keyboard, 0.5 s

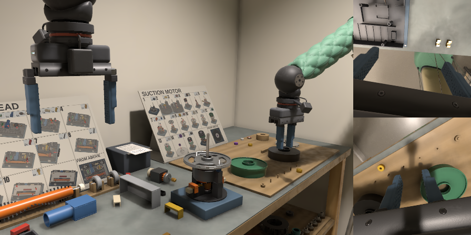R 352 264 952, 0 100 -1, -86 0 -51, 35. L -164 98 488, 0 100 0, 79 0 62, 110. Base. Camera 1204, 0 18 98, 100 -1 0

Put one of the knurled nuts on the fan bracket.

R> d65 f39 w42 q1 x3 L> d1 r1
